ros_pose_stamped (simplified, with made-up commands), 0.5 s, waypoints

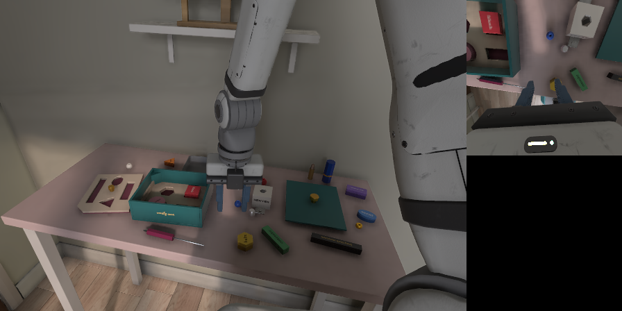R 414 194 85, 0 1 -100, 12 -99 -1, 42. Base. Camera -28 170 468, 86 5 -50, 8 -100 4
pose: {position: {x: 0.4139, y: 0.1941, z: 0.0854}, orientation: {x: -0.998, y: -0.060, z: -0.002, w: 0.005}}
gripper: {position: 0.0421}
base: {forward: 0.0000, left: 0.0000, turn_left: 0.000}

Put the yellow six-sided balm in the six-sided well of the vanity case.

pose: {position: {x: 0.3808, y: 0.1607, z: 0.0470}, orientation: {x: -0.997, y: -0.072, z: 0.002, w: 0.001}}
base: {forward: -0.0003, left: 0.0000, turn_left: 0.000}
